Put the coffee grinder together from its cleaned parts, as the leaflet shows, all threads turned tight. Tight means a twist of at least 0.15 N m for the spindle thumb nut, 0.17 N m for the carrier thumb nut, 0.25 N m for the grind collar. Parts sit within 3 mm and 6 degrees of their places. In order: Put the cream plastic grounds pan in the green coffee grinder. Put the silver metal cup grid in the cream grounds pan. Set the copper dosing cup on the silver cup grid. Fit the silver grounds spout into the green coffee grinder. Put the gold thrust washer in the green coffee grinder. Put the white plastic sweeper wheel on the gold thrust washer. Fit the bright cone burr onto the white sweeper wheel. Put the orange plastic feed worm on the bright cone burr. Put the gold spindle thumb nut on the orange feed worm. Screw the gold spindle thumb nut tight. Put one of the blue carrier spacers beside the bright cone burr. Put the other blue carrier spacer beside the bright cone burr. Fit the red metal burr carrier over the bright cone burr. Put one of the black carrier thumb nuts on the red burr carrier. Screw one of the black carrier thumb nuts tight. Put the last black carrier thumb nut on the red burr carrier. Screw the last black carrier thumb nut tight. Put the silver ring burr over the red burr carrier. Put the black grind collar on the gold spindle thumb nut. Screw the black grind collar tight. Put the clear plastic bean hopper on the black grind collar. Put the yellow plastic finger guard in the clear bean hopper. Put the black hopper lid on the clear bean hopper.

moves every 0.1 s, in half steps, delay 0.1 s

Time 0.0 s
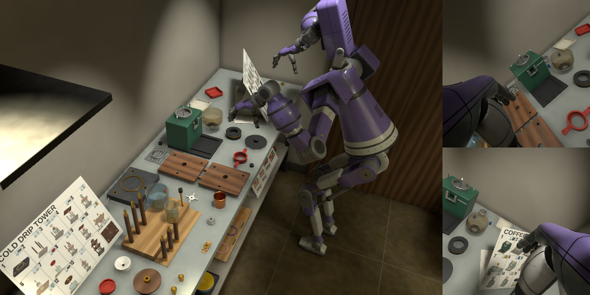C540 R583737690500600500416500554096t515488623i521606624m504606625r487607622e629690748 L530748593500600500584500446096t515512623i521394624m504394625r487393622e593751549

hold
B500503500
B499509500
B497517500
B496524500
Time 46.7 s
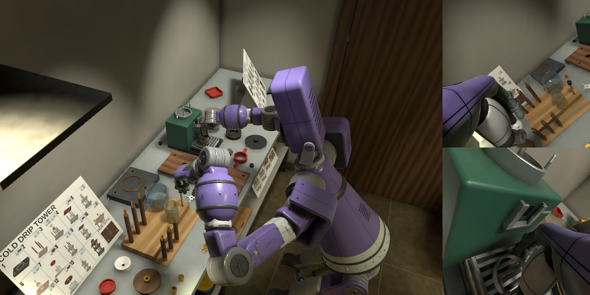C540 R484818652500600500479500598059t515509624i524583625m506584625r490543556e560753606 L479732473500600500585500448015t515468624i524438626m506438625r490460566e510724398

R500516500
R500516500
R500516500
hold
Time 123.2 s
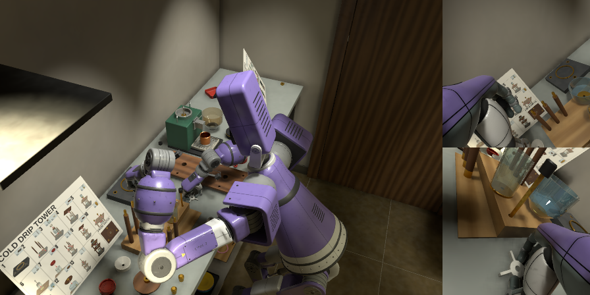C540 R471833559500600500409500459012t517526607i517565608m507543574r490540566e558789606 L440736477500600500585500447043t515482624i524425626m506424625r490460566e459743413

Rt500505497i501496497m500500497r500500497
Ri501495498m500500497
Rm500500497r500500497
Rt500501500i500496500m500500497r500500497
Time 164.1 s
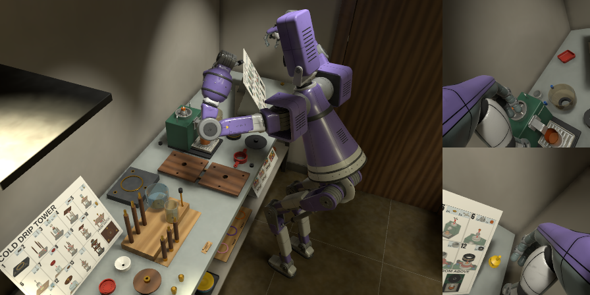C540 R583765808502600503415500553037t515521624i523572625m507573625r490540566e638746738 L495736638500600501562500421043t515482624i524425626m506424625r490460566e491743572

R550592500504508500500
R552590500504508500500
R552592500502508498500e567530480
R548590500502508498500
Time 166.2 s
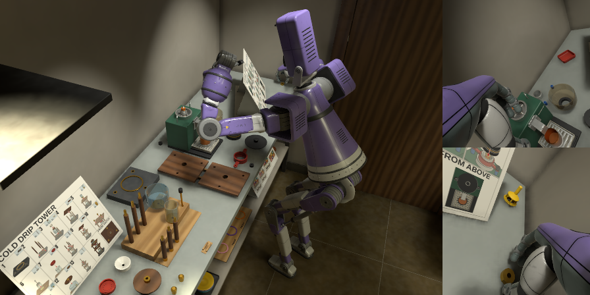C540 R605826814505600507422500562033t515523624i523571625m507571625r490540566e651770731 L495736638500600500562500421043t515482624i524425626m506424625r490460566e491743572

R500520500t500504500i500497500m500495500
Rt500504500i500497500m500495500
Rt500504500i500497500
Rt500504500i500497500m500495500
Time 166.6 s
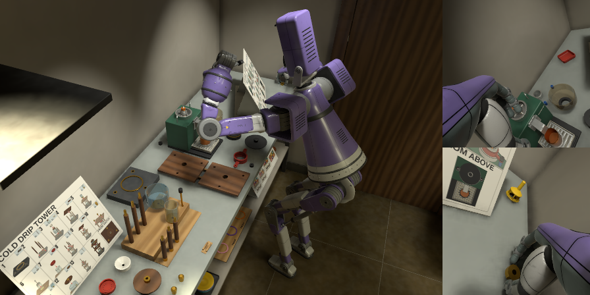C540 R605828815505600507422500562023t515528624i523568625m507565625r490540566e650771731 L495736638500600500562500421043t515482624i524425626m506424625r490460566e491743572

Rt500504500i500497500m500495500
Rt500499500i500497500m499500500
Ri500497501m500501500
Ri500497501
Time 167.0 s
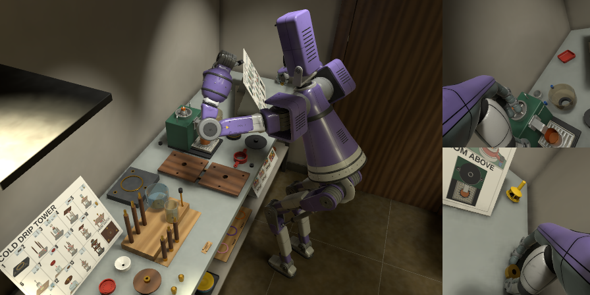C540 R605828815506600507422500562022t515528625i523565625m506564626r490540566e650771731 L495736638500600500562500421043t515482624i524425626m506424625r490460566e491743572

Rt500501500i500501500m500499500
Rt500509498i500498499m500496499r500500499
R500500500t501517495i499494497m499492497r500500497
R500484498t502521493i499491497m499490496
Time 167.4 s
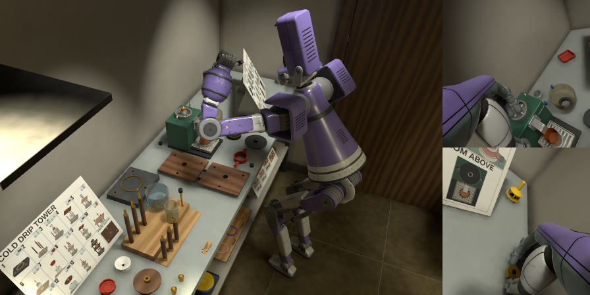C540 R605828814506600507422500562019t515530624i523564625m506563625r490540565e650771731 L495736638500600500562500421043t515482624i524425626m506424625r490460566e491743572

R498462496t501516495m500492496r500500497
R495434488t501512497i499493498m500494497r500500497
R490418479
R486406473498496500500t501513496i499492498m500494498r500500497e536460501
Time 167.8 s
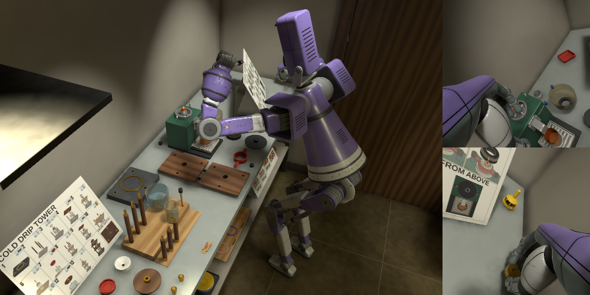C540 R604816812506600508422500562017t515531624i523564625m506562624r490540561e657766730 L495736638500600500562500421043t515482624i524425626m506424625r490460566e491743572

R481404467498492500500t501515496i499491498m500493498r500500497
R473404462500484500500t502517494i499490497
R464412457500476500500t502518494m500492497r500501497
R458414455498472500500
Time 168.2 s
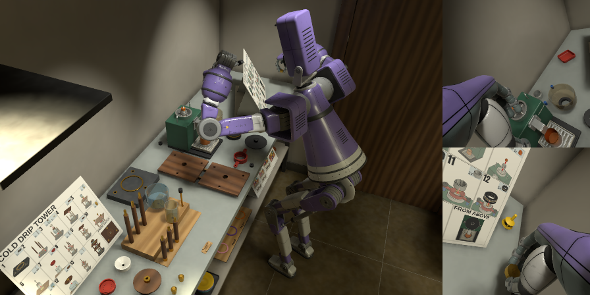C540 R598796804505600508415500553017t515531624i524564625m506562625r490540558e661759731 L495736638500600500562500421043t515482624i524425626m506424625r490460566e491743572

R456414453498470500500
R456416451498468500500r500501499
R456416451498468502500
R454416452498468502500
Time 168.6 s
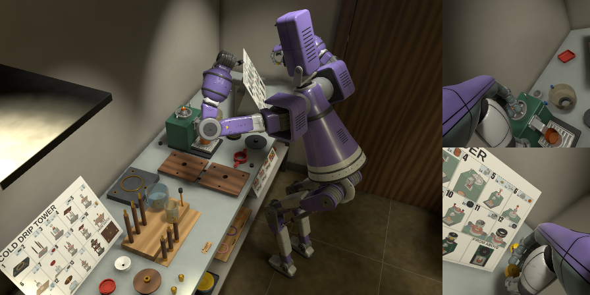C540 R589777793503600509405500532017t515531624i524564625m506562625r490542556e657755734 L495736638500600500562500421043t515482624i524425626m506424625r490460566e491743572

R456416451500470500500t501515495i498491497m500493497r500502499
R456418453500470500500t502517495m499492497
R456420453498470500500t501512497i498493498m500495498
R458422453498470500500
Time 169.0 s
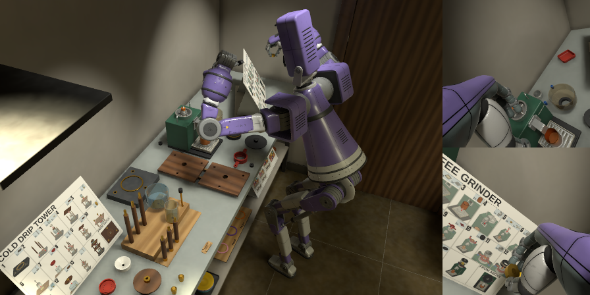C540 R578757782500600509400500507017t515531624i523564625m506562625r490544555e647750737 L495736638500600500562500421043t515482624i524425626m506424625r490460566e491743572

R462430459500474500500
R469442466500478500500
R478460478500484500500
R489480489
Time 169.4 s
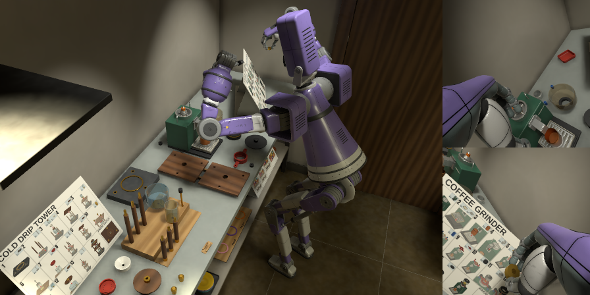C540 R572746776499600509400500493017t515530624i523564625m507562625r490544555e638745738 L495736638500600500562500421043t515482624i524425626m506424625r490460566e491743572

hold
hold
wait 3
R500500502
hold
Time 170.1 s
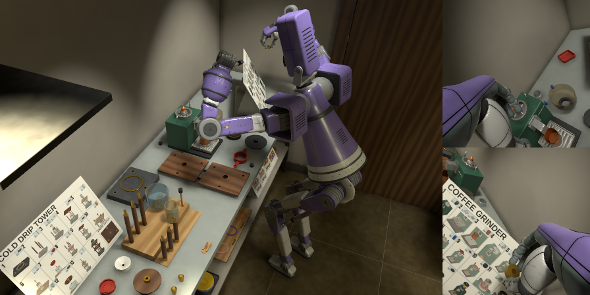C540 R572746775499600509400500492017t515530624i523564625m507562625r490544555e637744738 L495736638500600500562500421043t515482624i524425626m506424625r490460566e491743572

hold
hold
B500501500
B500503501
B500506503
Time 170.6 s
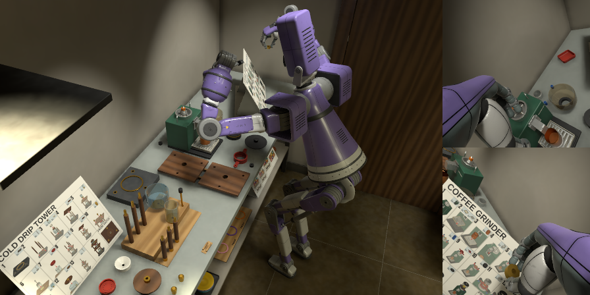C540 R571746775499600509400500492017t515530624i523564625m507562625r490544555e636744738 L495736638500600500562500422043t515482624i524425626m506424625r490460566e491743571

B500509505
B500513506
B501516508
B501519509
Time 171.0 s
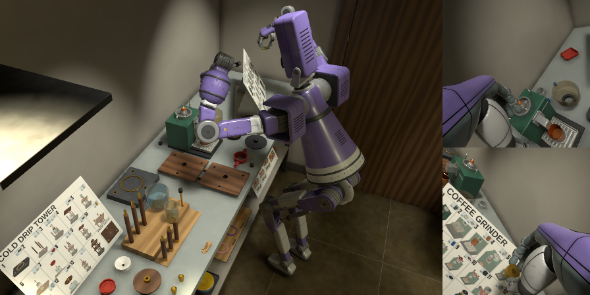C540 R563746770499600509401500490017t515530624i523564625m507562625r490544555e630744735 L490736630500600500564500423043t515482624i524425626m506424625r490460566e488743565

B501522510
B500524511
R500500498 B500526513
B501528514
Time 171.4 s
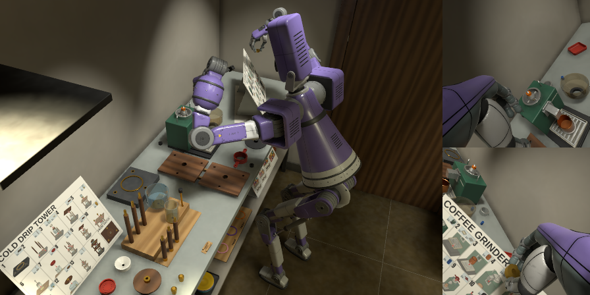C540 R550746760499600509401500486017t515530624i523564625m507562625r490544555e619744728 L482736618500600500566500425043t515482624i524425626m506424625r490460566e483743554

B501531515
B501532516
B501535517
B501536517
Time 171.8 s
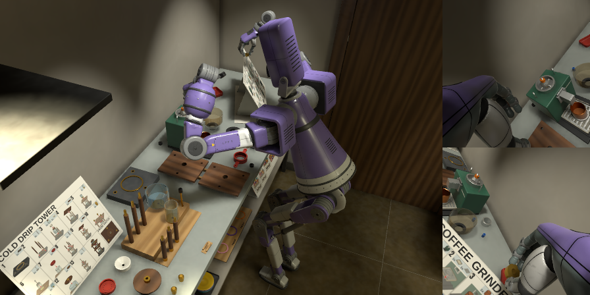C540 R535746748498600509402500482017t515530624i523564625m507562625r490544555e603744718 L473736603500600500570500428043t515482624i524425626m506424625r490460566e476743537

B500537517
B500537518
B501538519
B501540519
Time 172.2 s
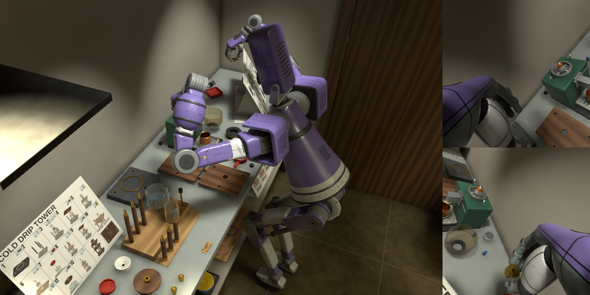C540 R514746729498600509403500476017t515530624i523564625m507562625r490544555e586744705 L461736581500600500574500433043t515482624i524425626m506424625r490460566e469743518

Rt502513496 B501540519
B501539519
B501538519
B500538518
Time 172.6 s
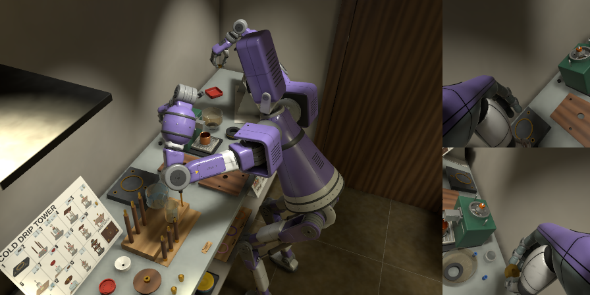C540 R498746713497600509404500471017t516531624i523564625m507562625r490544555e569744691 L452736562500600500577500437043t515482624i524425626m506424625r490460566e462743497

B500537518
B501536517
B501534517
B501532516
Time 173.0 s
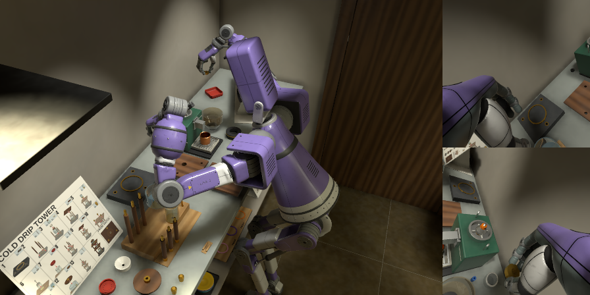C540 R481746695497600508406500466017t516531624i523564625m507562625r490544555e554744677 L444736542500600501581500441043t515482624i524425626m506424625r490460566e458743477

B501531515
B501529513
B500526512
B500524512
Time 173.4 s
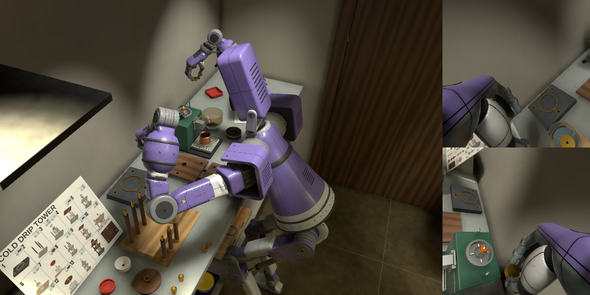C540 R469746680497600508407500462017t516531624i523564625m507562625r490544555e543744665 L438736526500600501583500444043t515482624i524425626m506424625r490460566e455743462

B501521511
B501518509
B500515507
B500512506
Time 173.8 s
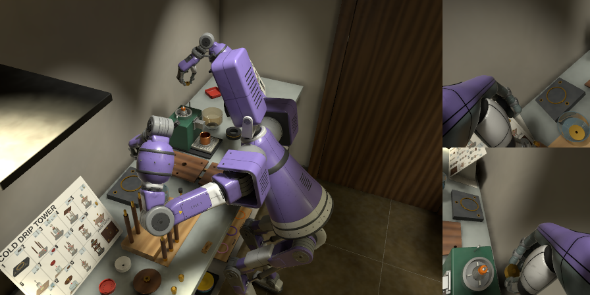C540 R461746670496600508409500459017t516531624i523564625m507562625r490544555e535744657 L435736515500600500585500447043t515482624i524425626m506424625r490460566e453743451

B500509504
B501506503
B501503501
hold
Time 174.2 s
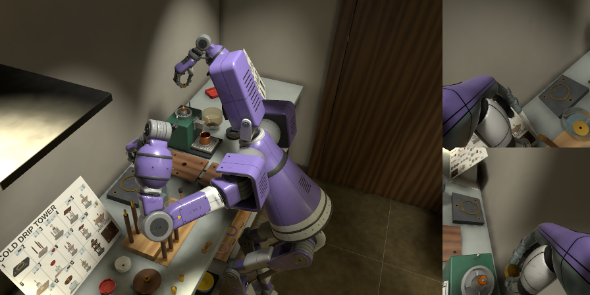C540 R459746667496600508409500459017t516531624i523564625m507562625r490544555e533744654 L434736511500600501585500447043t515482624i524425626m506424625r490460566e453743448

hold
hold
hold
hold
hold
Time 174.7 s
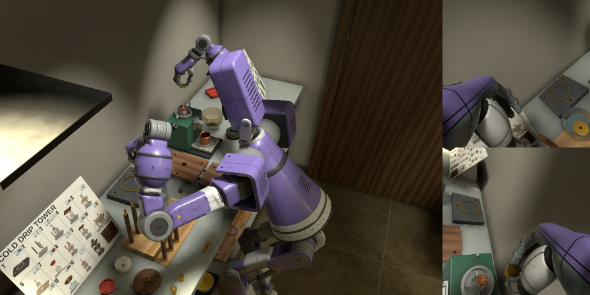C540 R459746667496600508409500459017t516531624i523564625m507562625r490544555e533744654 L434736511500600500585500447043t515482624i524425626m506424625r490460566e453743448

R498518496
R495540492
R493562491t500513496
R493572489
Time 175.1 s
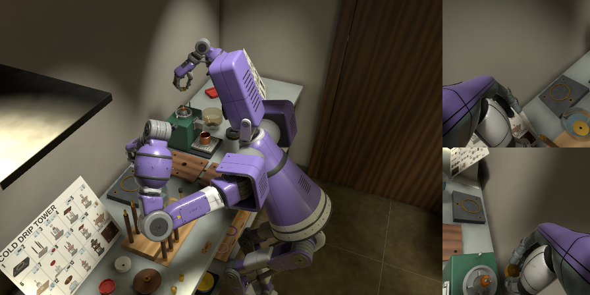C540 R458754665496600508409500459017t516531624i523564625m507562625r490544555e535749655 L434736511500600500585500447043t515482624i524425626m506424625r490460566e453743448

R493574489
R493566491
R498550496
R500536498
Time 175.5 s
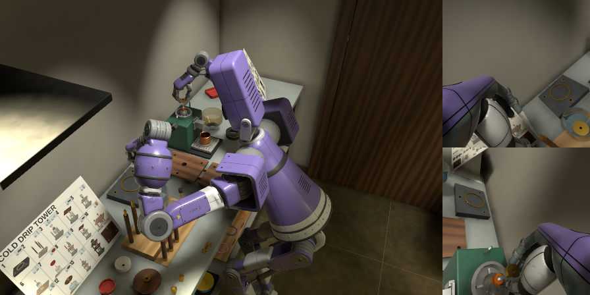C540 R457768664496600508409500459017t515531624i523564625m507562625r490544555e540756655 L434736511500600500585500447043t515482624i524425626m506424625r490460566e453743448

R500518500
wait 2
R500500500
hold
R500506500
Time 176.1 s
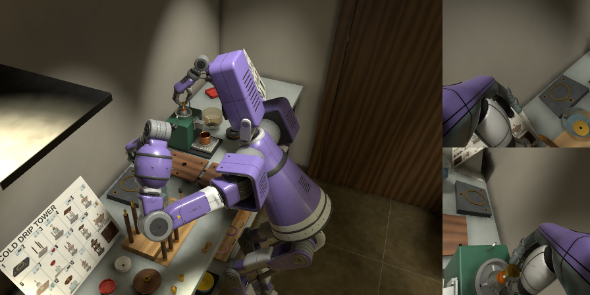C540 R457770664496600508409500459017t515531624i523564625m507562625r490544555e540758654 L434736511500600500585500447043t515482624i524425626m506424625r490460566e453743448

R500510500500498500500
R500512500
R500512500
hold
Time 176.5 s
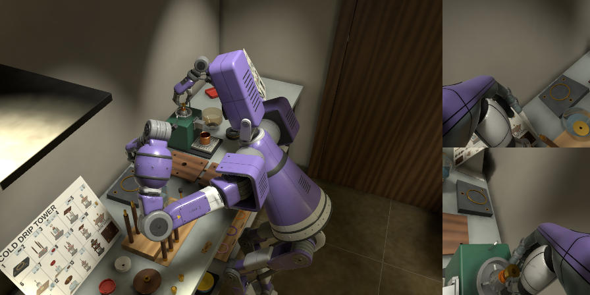C540 R457772664496600508409500458017t515531624i523564625m507562625r490544555e541759654 L434736511500600500585500447043t515482624i524425626m506424625r490460566e453743448

R500502498
R500500498
hold
Rt501510497i500495499
Rt500504499i500498499m500498499
Rt500499500i500501500m500501500
Rt500499500i499502500m500502500
Rt500498500i500502500m500502500
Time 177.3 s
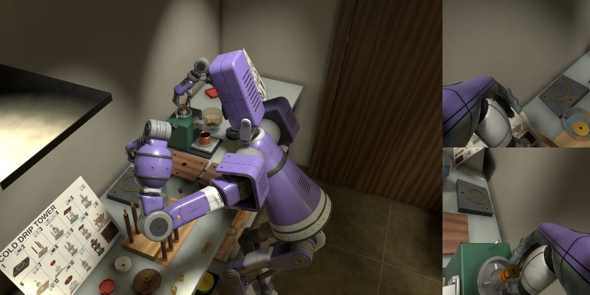C540 R457773664496600508409500458021t515529624i523565625m506564625r490544555e541759654 L434736512500600500585500447043t515482624i524425626m506424625r490460566e453743448

Rt500498500i500503500m500502500
Rt500498500m500503500
Ri500501500
R500500500500498500500m500503500r500498504
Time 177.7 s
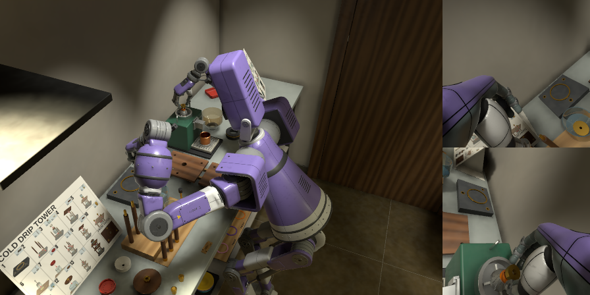C540 R457773663496600508409500458026t514527624i523568625m507567625r490544555e541759654 L434736511500600500585500447043t515482624i524425626m506424625r490460566e453743448

R500500502498490498500t500499500r500499505
R500502502494480497500r500499505
R500504502492474497500i500501500r500499506
R500502502494472497500t501499500
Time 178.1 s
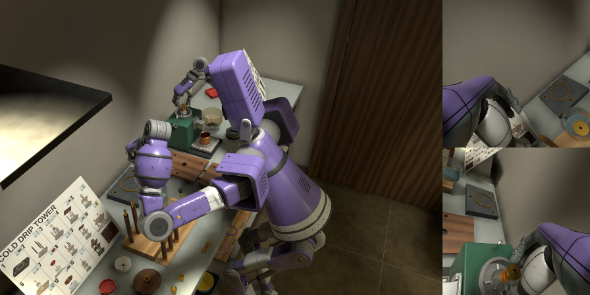C540 R457774664497600503417499444027t514526624i523568625m507569625r490542562e537758654 L434736511500600500585500447043t515482624i524425626m506424625r490460566e453743448

R500502502496474494500r500499504
R500500502496476494500r500499503
R500500500496486496500
hold
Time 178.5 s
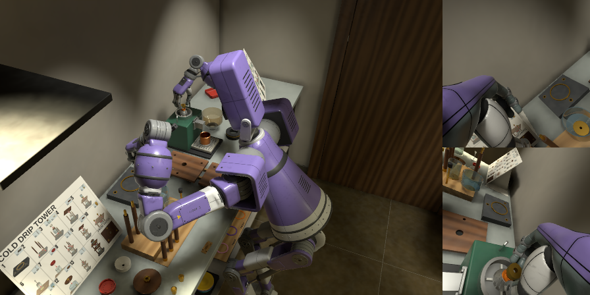C540 R457774664500600500426500433028t515525624i523569625m507569625r490540566e531756652 L434736511500600500585500447043t515482624i524425626m506424625r490460566e453743448

R502500500500500500500
hold
Rt500502500i500498500m500497500
R498502502t500505500i500496500m500495500
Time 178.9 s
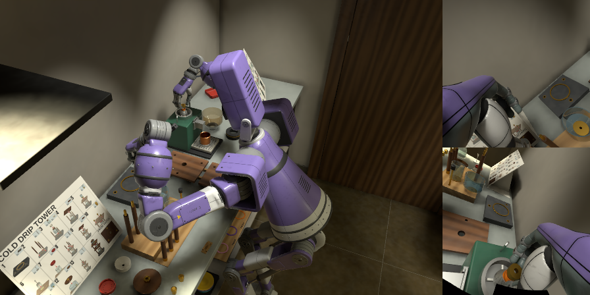C540 R457774664500600500426500433028t515525624i523568625m507568625r490540566e531756652 L434736511500600500585500447043t515482624i524425626m506424625r490460566e453743448

Rm500495500
R500500502t500504500i500496500m500499500
R502500502500508500500t500499500i500501500m500499500
R502500502500544500500t500508498i500496499m499495498r500500499
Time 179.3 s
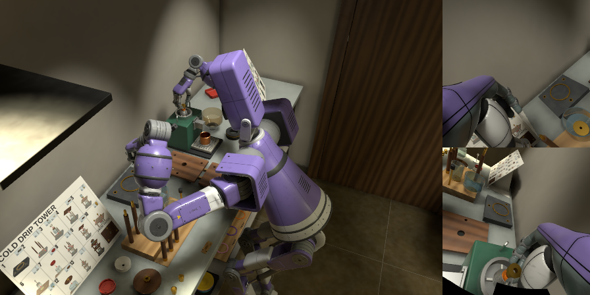C540 R457774664500600500424500435021t515530624i524566625m507566626r490540566e532756652 L434736511500600500585500447043t515482624i524425626m506424625r490460566e453743448

R502500500502580500500t502520493i499490497m499488495r500500497
R502500498500594500500t503531487i498484495m499483493e573510514
R502500498500600502500i497484495m499484493r500500497
R500500498500600502500i497483495m500483493r500500497
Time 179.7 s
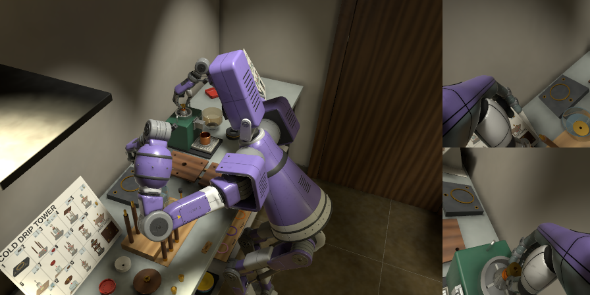C540 R457774664501600500400501495016t515533623i524565625m506563625r490540563e546759655 L434736512500600500585500447043t515482624i524425626m506424625r490460566e453743448

R500500498500598500500i497484494m500484493r500500497
R500500500500600500500t503527489i498485495m500485494r500500497
R498500500500598500500t502524490i498486495m499487494r500500497
R498500500500600500500t502521492i498489496m499489495
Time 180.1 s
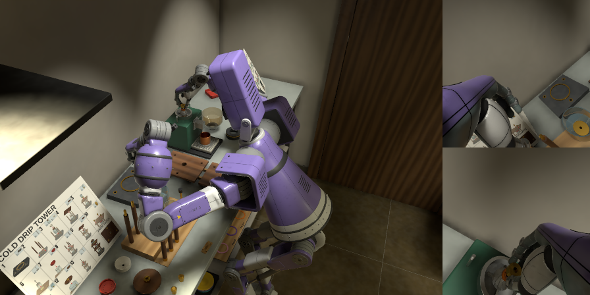C540 R457774663501600500423500563016t515533624i524564625m506563625r490540560e543760654 L434736511500600500585500447043t515482624i524425626m506424625r490460566e453743448

R498500500500596502500t501518493i498490497m500491496r500501497
R498500500500582500500t501516495i498492498m500492497
R498500500500566500500e451478490
R498500498500558498500r500501499e472432506
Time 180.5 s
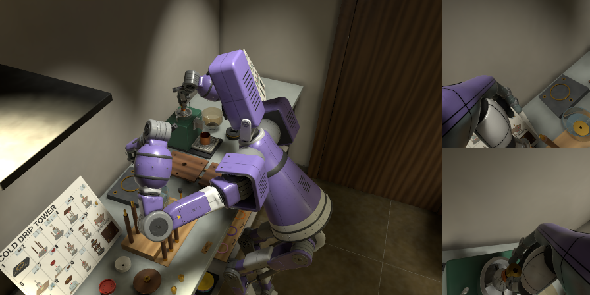C540 R457774663499600500474500597017t515531624i524563625m506563625r490541557e530759651 L434736511500600500585500447043t515482624i524425626m506424625r490460566e453743448

R498500498500558498500e483400511
R498500500500562500500t503516495i499493498r500501499e478398502
R500502502500564500500m500492497r499501499e469402491
R500500504500550500500t501508498i499496499m500496499e471432486
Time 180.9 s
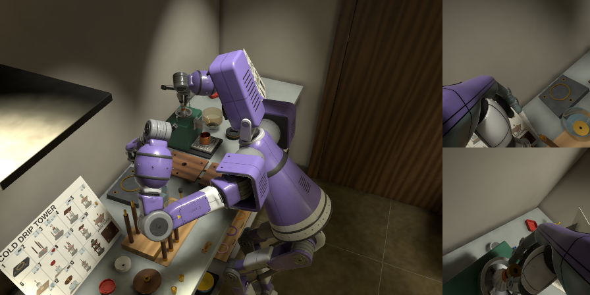C540 R456774663500600500519500598017t514532624i524563625m506563625r490543556e525738652 L434736511500600500585500447043t515482624i524425626m506424625r490460566e453743448

R500500506500524500500t499500500i499500500m500500501r500499501e489468493
Rt500499500i500501500m500501500r501499501
Ri500503500m500502500
R500502502500472500500t501500499i500503500m500503499
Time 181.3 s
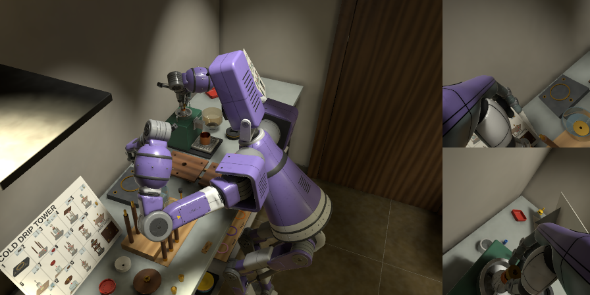C540 R457774664500600500530500595021t514528625i524564625m506564626r490542556e523733650 L434736511500600500585500447043t515482624i524425626m506424625r490460566e453743448

R500502502500428500500t500500499i500504500m500504500e562496525
R502502502500398500500t500499499
R502502500500388500500
R502502498500388500500m500501500
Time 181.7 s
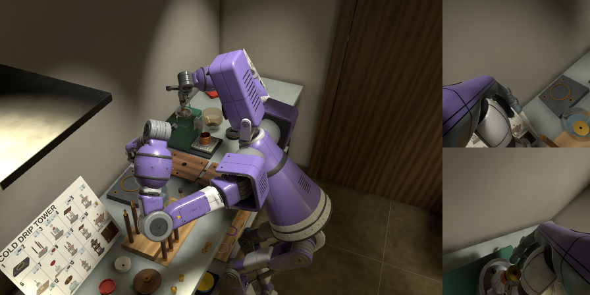C540 R457774664500600500467500594027t514526624i524568625m506568626r490542556e539734656 L434736511500600500585500447043t515482624i524425626m506424625r490460566e453743448

R500500498500384500500
R500500500500388500500m500501500r500500501e569508508
R500498500500392502500t501499501r500499505
R500498500498398502500r500498506
